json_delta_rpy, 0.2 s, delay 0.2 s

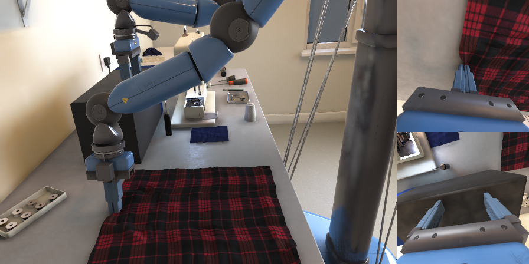R 605 1 218, 0 0 -100, 0 100 0, 94. L 577 356 16, 0 20 -98, -100 -3 -1, 2. Camera 312 901 449, 10 -90 -42, -99 -8 -6

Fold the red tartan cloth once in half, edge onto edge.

{"right": {"position": {"x": 0.0, "y": -0.1, "z": 0.0}}, "left": {"position": {"x": -1.0, "y": 0.3, "z": 6.5}, "grip": 0.00}}
